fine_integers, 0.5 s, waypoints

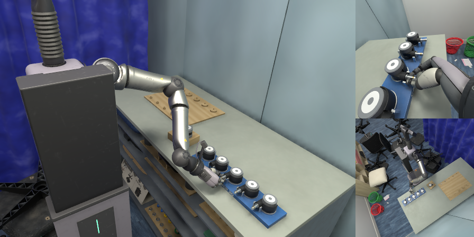R -288 -473 46, 9 -84 -53, -96 6 -26, 1, tips 11 29 105, 13 48 106, 6 38 54, -9 36 48. Base. Camera -814 129 763, 70 -50 -51, -56 -83 4
-28830,-47266,4567,14923,-18340,11033,94,1135,2933,10468,1329,4798,10578,574,3776,5434,-869,3572,4817,0,0,0

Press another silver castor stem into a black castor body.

-28877,-47067,4551,14914,-18320,11036,0,1233,3017,10420,1323,4787,10542,573,3782,5432,-868,3580,4819,-16,-5,0
